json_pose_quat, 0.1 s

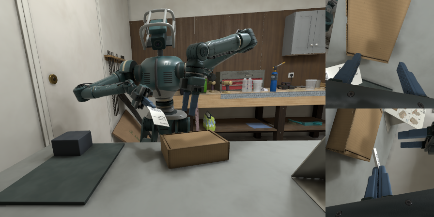R 404 47 197, 54 74 -41, 1 48 88, 0. L 478 212 203, 8 -16 -98, 91 42 0, 70. Base. Camera 1068 265 331, -95 -24 -20, -24 97 -4
{"right": {"position": [0.404, 0.047, 0.197], "rotation": [0.240, 0.146, 0.826, 0.489], "gripper": 0.000}, "left": {"position": [0.478, 0.212, 0.203], "rotation": [0.075, 0.538, 0.839, -0.047], "gripper": 0.070}, "base": [0.000, 0.000, 0.000]}

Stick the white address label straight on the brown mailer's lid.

{"right": {"position": [0.407, 0.106, 0.183], "rotation": [0.238, 0.240, 0.779, 0.528]}}
